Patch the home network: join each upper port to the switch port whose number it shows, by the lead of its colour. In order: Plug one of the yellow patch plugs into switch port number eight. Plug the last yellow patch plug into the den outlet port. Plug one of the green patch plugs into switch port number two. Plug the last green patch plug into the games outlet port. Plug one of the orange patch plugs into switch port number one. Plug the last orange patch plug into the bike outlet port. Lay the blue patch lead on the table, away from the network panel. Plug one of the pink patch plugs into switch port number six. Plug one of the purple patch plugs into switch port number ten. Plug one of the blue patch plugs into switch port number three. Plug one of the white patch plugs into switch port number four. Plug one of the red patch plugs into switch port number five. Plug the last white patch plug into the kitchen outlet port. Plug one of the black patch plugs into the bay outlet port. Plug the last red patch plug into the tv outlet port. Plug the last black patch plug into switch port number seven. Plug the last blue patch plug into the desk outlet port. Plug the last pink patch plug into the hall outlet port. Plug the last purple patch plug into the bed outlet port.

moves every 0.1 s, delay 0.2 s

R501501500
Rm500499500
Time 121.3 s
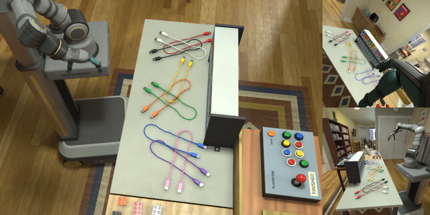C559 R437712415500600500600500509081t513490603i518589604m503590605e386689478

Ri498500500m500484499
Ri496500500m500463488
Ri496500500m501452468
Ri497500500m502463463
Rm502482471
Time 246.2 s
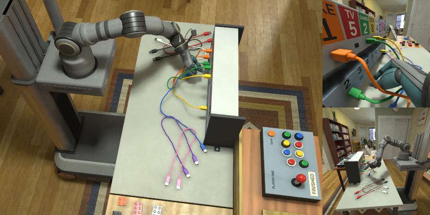C559 R545792477573568492488500401000t513534605i514544606m505536562e479711463

R510501501t501509497i501493498m500500499
R509501501t502517494i503485494m500500497
R507501501t502522491i504479490
R505502502m500500497
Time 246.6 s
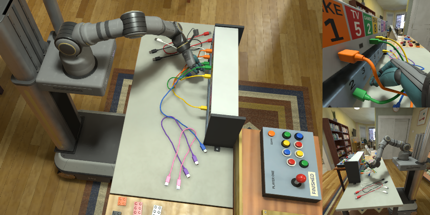C559 R548792478573568492488500401000t512536605i514544606m505537561e479712464

R503502500m500500497
R502503496
R502503494m500500497
hold
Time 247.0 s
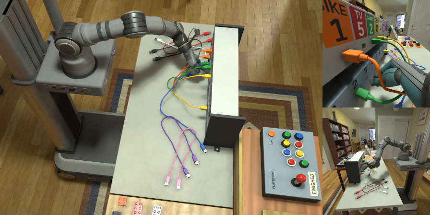C559 R549792478573568492488500401000t509537605i514542605m505537558e479713464

R502502498m500500497
hold
Rm500500498
Rm500500498
Rt504505498i501496498m500501498
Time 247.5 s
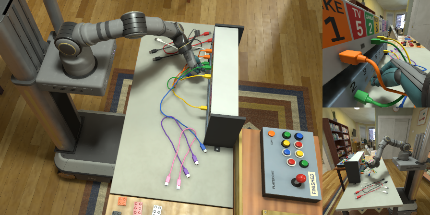C559 R549792477573568492488500401000t509537605i514542605m505537554e479712463

Rt503501499i500499500m500500501
Ri501499500m500500504
Rt502511496i502489496
Rt502514496i503486495m500500503
R503502499t502505498i501495497m500500502
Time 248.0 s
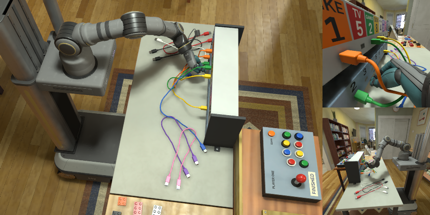C559 R549792477573568492488500401000t511535605i514544606m505537556e479712463

Rt502491500i498507500m500499504
Rt502481501i494519502m500500504
Rt503481501i497517501
R501501500i497514500m500500502
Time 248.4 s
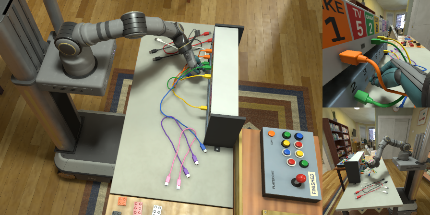C559 R549792477573568492488500401000t510535604i517542605m505536560e479712463

R501500500
R499497500
R496493501
R489485501
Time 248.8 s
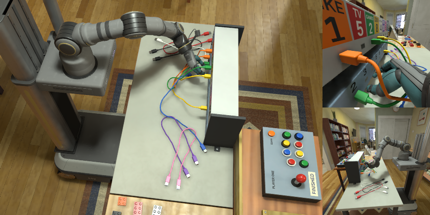C559 R549792477573568492488500401016t512520605i513559606m505536562e479712463

R482477502
R473468503
R466462504e476456490
R459456504
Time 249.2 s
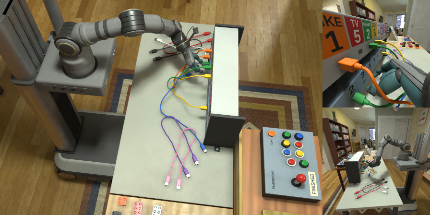C559 R545787477573568492488501401017t513519605i513560606m505536563e476705462

R454455504
R451458504
R452465504
R461475504
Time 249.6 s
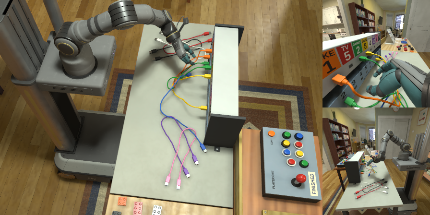C559 R531772479573568492488501401017t513519605i513560606m505536563e467691459

R472485503
R484493502
hold
hold
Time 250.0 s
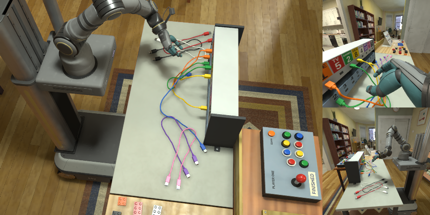C559 R519764480573568492488501401017t513519605i513560606m505536563e459683460

hold
hold
R502504494500498501500t500502500i500498500
R502507486500496501500t500506499i500494499m500500499
R503513473500492501500t500503500i500497500m499500500e482489487
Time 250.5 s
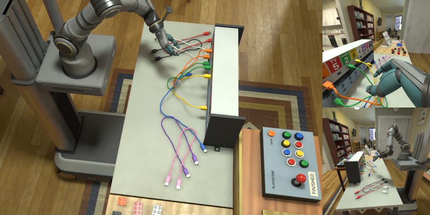C559 R517763480573568492488500401017t513519605i513560606m505536563e459683459

R504519461500488501500t500506499i500495499m500500499e478487482
R504523451500484501500t500499500i500501500m500500501e474486479
R504525445500483501500t500499500e473487478
R503527443500482502500
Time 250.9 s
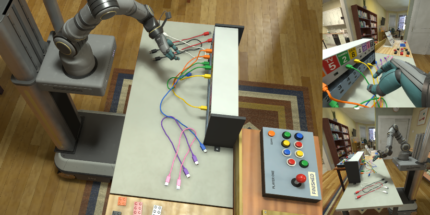C559 R518767472573569498497500400009t513524604i513555605m505536562e455681454

R503528443500481502500
R502528443500481503500
R501528444500481502500
R498527450500480503500
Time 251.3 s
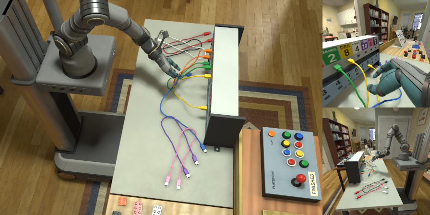C559 R519775454571569512517500402012t513522604i513557605m505536563e450680445

R494527460499478503500
R487526476499475503500e477508466
R481525491498473503500e476508468
R477524503498472503500
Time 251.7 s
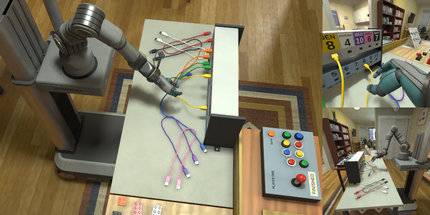C559 R518783439564572527539500408012t513522604i513557605m505536563e445684434

R475523508498471503500
R476522511498472503500
R477521511498474503500
R481517509498479502500
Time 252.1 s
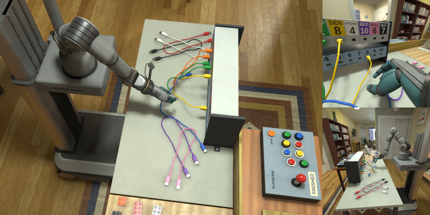C559 R510791440551574543565500424012t513522604i513557605m505536563e440688425

R487513506498484501500
R493508503
hold
R500503501
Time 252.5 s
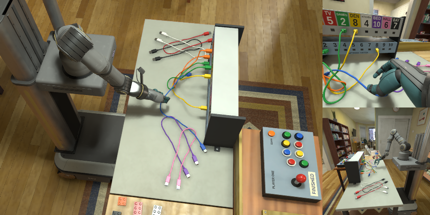C559 R503795443538576552580500440012t513522604i513557605m505536563e437691420

hold
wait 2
R502505500500499500500t500502500i500498500
R502509500500498500500m500500499
R502515500500497501500t501508498i501493498m500500498
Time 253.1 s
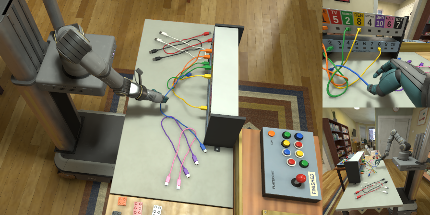C559 R502796444537577552582500442012t513522604i513557605m505536563e436692420

R502520500500497501500t500501500i500499500m500500499
R502520500500497501500t500505499i500495499
R502517500500497500500t499498501i499502501m500500501
Rt500502500i500498500
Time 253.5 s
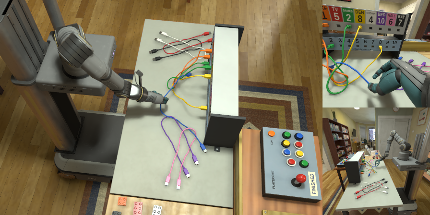C559 R502800444535577554583500445005t513527604i514553605m505536561e438696417

Rt501508498i501492498m500500498
Rt500501500i500499500m500501500
Rt500497501i500502501m500500501
R501502500
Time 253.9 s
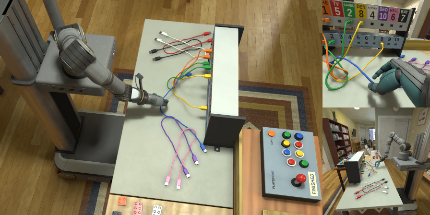C559 R503803444534577554585500447000t513530603i514549604m505536561e439698415

Ri499503501m500500501
hold
hold
R501503500
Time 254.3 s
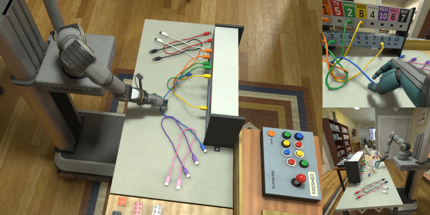C559 R502803444534577554585500447006t513526605i513553606m505537563e439698415

R501504500t500503500i501496500
Rt500506500i501494500
R502503499i501494500
Rt500505500i501494500
Rt500505500i501494500
Rt500505500i501494499
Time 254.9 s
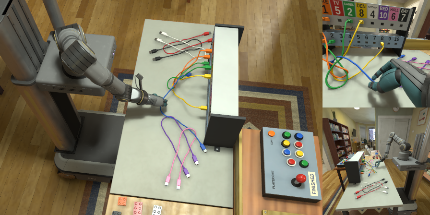C559 R502804444534577554585500447000t513531605i514548606m505537563e439699415

Rt500506500i501493498
Rt500507499
R501502500t500506498i500494498
Rt500509497i501491497m500500497
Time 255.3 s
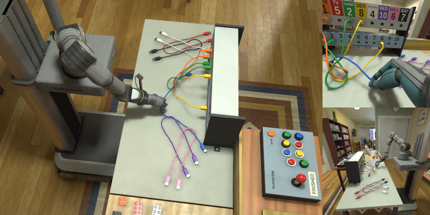C559 R503804444534577554585500447000t513533606i514544606m505537563e439699415

hold
R501498498
R501494497m500500497
R501487494
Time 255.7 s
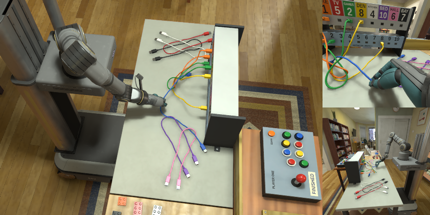C559 R502803444534577554585500447000t513533605i514543605m506537560e439699415

R501482493m500500497
R501478491
R501477491m500500498
R501480491
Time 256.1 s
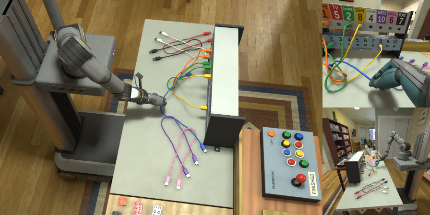C559 R502798442534577554584500446000t513533605i514543605m506537557e435694417

R501485494
R501491496
hold
hold
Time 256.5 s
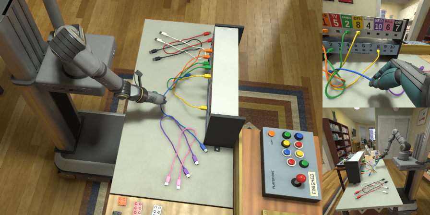C559 R502792440534577554584500446000t513533605i514543605m506537556e431689420

hold
hold
R501498498
R501494496
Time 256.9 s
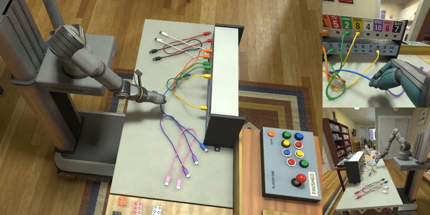C559 R502791439534577554585500447000t513533605i514543605m506537556e431689420

R502486493500499500500
R502480490
R502474488500498500500
R500472486
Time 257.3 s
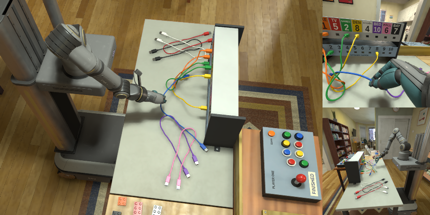C559 R502787438534577555585500447000t513533605i514543605m506537556e428686422

R498475483500498500500
R495480481e472487514
R490489477500498500500e476491510
R486496473500498500500
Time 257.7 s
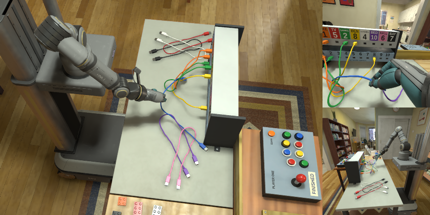C559 R501778433533577555586500449000t513533605i514543605m506537556e420682425

R482502471500497500500
R481505470501497500500
R481506471501497500500
R482506473
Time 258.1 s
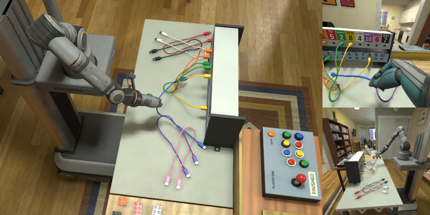C559 R496777424532577556587500451000t513533605i514543605m506537556e416682425

R485505478500498500500
R490504484
R495503491
hold
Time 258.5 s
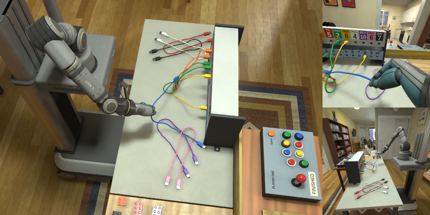C559 R490778417531576557588500453000t513533605i514543605m506537556e415683424

R500502498
hold
hold
hold
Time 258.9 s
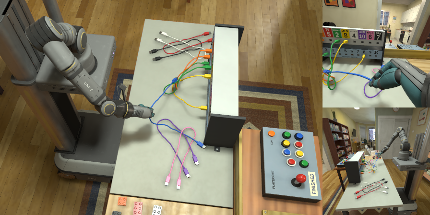C559 R489778416530576557588500453000t513533605i514543605m506537556e415683424

hold
hold
hold
hold
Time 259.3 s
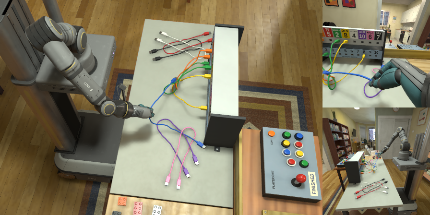C559 R489778416530576557588500453000t513533605i514543605m506537556e415683424

hold
hold
hold
hold
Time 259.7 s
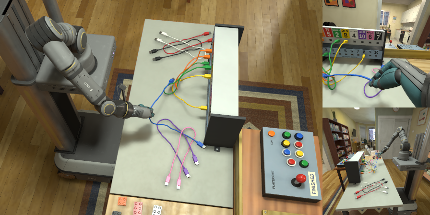C559 R489778416530576557588500453000t513533605i514543605m506537556e415683424

hold
hold
hold
hold
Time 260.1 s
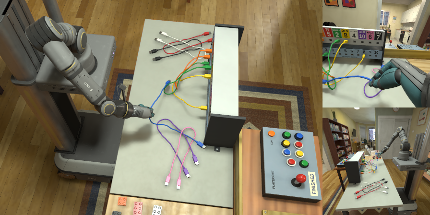C559 R489778416530576557588500453000t513533605i514543605m506537556e415683424

hold
hold
hold
hold
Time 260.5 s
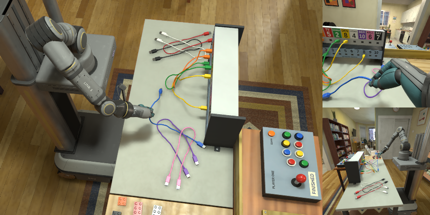C559 R489778416530576557588500453000t513533605i514543605m506537556e415683424

hold
hold
hold
R499503496
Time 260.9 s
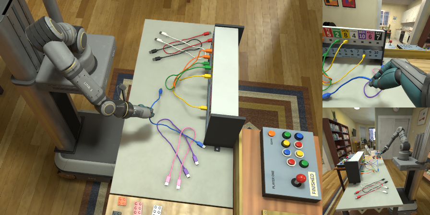C559 R489778416530576557588500453000t513533605i514543605m506537556e415683424

R496505491500499500500
R491508482
R487511474500498501500e490506494
R483513467500497501500
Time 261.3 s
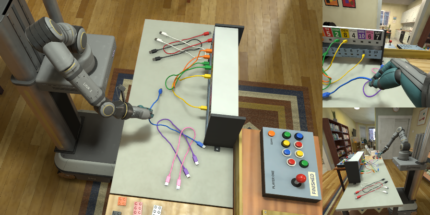C559 R488779414530576557589500454000t513533605i514543605m506537556e415683423

R481514464
R479515464500497500500
R480517465
R482520468
